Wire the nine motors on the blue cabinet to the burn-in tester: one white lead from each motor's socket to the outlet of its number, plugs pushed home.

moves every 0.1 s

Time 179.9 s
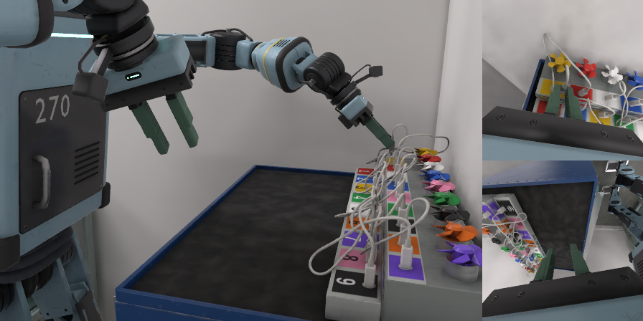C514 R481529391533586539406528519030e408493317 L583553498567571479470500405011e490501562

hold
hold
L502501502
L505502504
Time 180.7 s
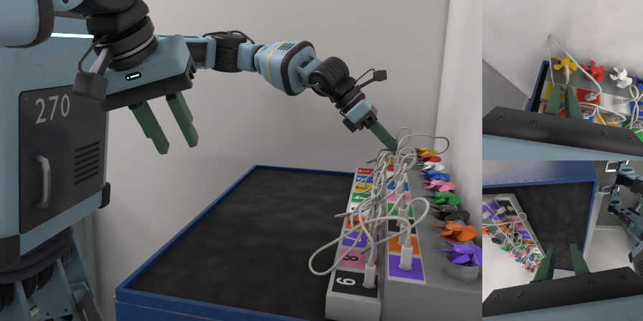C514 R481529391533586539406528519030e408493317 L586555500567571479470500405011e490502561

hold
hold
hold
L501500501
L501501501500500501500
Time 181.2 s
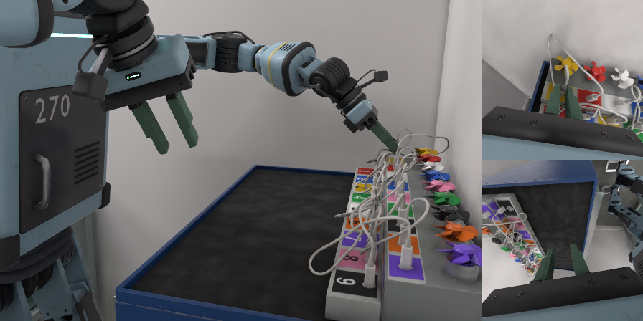C514 R481529391533586539406528519030e408493317 L587555501567571479470500405011e491502561

L501504500
L501507500
L500508500
L500510501
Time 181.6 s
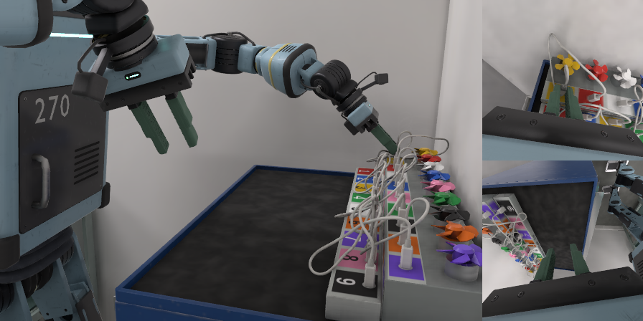C514 R481529391533586539406528519030e408492317 L587557501567571479470499405011e491503560

L500511501
L501512501
L501512501
hold
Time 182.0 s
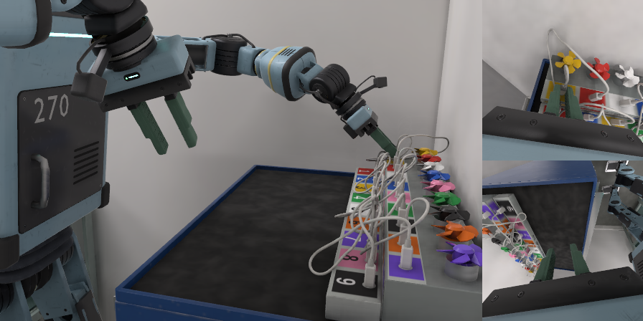C514 R481529391533586539406528519030e408493317 L587559501567571478470499405011e491504560

hold
hold
L501504501
L501500501
L501499501
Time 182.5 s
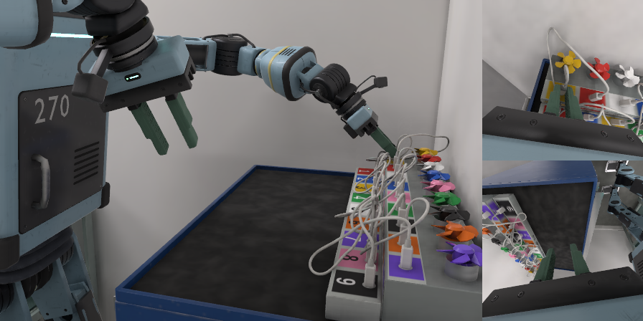C514 R481529391533586539406527519030e408493317 L587558501567571479470500405011e491504560

hold
hold
hold
L500499501500499500514
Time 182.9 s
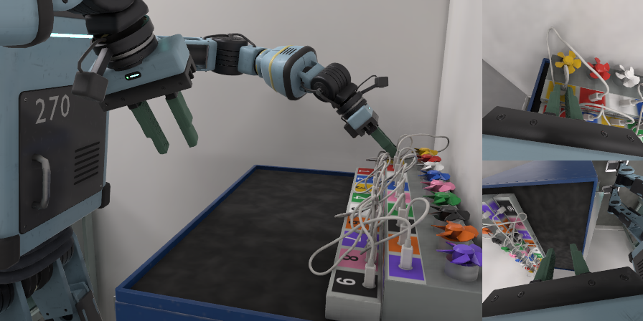C514 R481528391533586539406528519030e408493317 L587558501566572479470499405011e491504560

L500499501500499500507
hold
hold
L499500500
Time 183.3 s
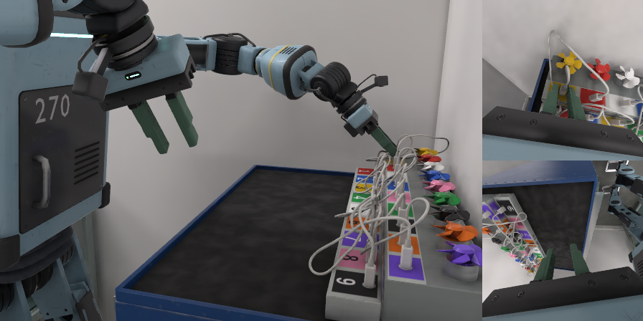C514 R481528391533586539406528519030e408492317 L587558501566572479471499404018e491503560

L490491502
L481479505e489486518
L474465507
L469459505500500500512
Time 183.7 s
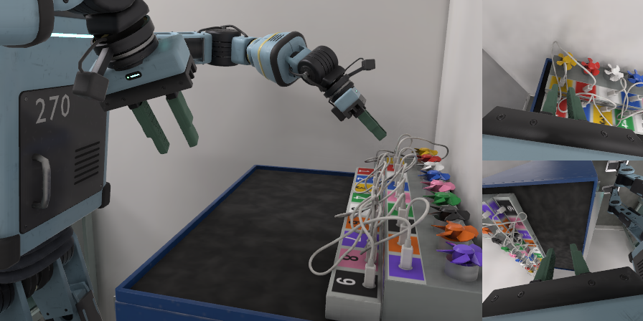C514 R481528391533586539406528518030e408492317 L578546503567571479471499404018e487498567

L461467493
L454480480
L450489472500501500500
L449492471
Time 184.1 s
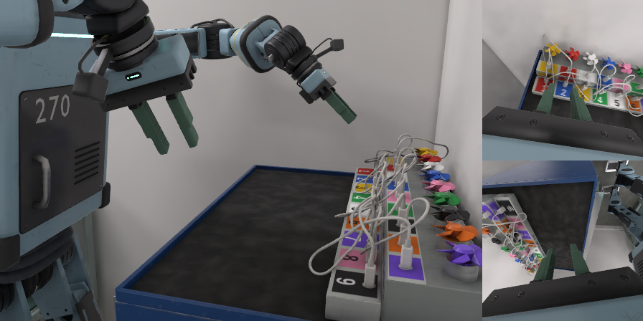C514 R481529391533586539406528519030e408493317 L557538495567571479470500405030e482494573

L450493472500500500500
L455494474e503492495
L465496479
L475497485
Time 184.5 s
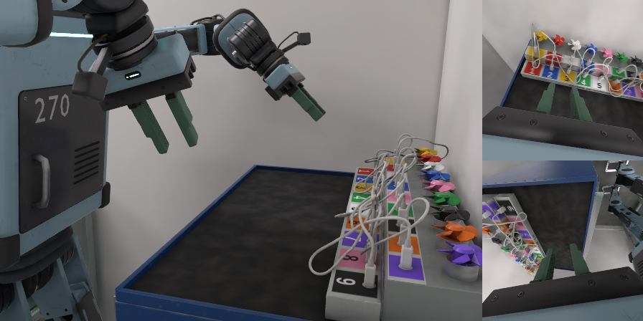C514 R481528391533586539406528519030e408492317 L540535485567571479471500404030e482492572

L487499492500500500500
L496500497
hold
hold
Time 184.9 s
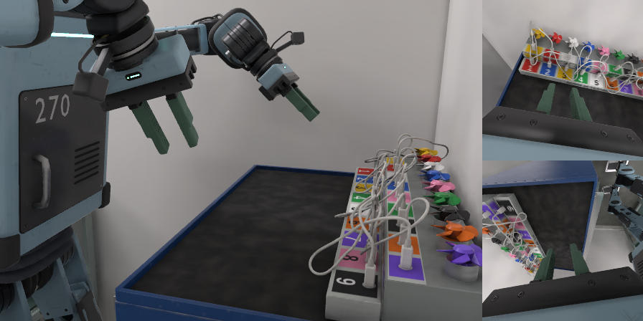C514 R481529391533586539406528519030e408492317 L538535484568571479471500404030e483492571

hold
hold
hold
hold
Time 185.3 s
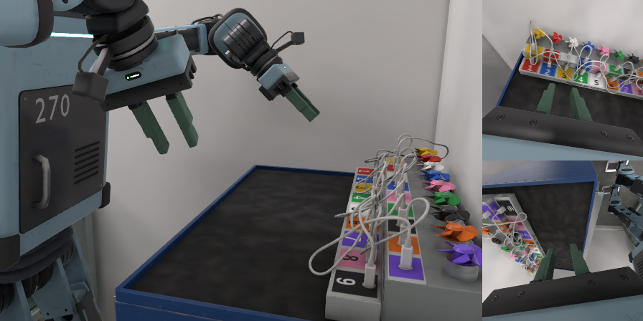C514 R481529391533586539406528519030e408492317 L538535484568571479471500404030e483492571

hold
hold
hold
hold
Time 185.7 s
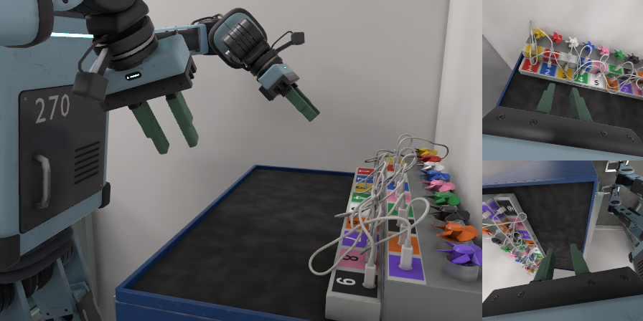C514 R481529391533586539406528519030e408492317 L538535484568571479471500404030e483492571

done
